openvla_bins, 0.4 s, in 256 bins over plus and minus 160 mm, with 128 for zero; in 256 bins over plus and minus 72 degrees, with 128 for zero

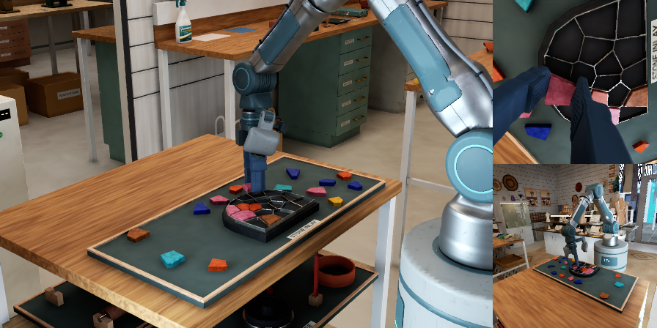R 25 51 1461, 3 98 20, 28 19 -94, 31. Base. Camera 1516, -1 -93 -35

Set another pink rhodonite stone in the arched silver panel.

135 128 134 128 119 125 56 128 128 128
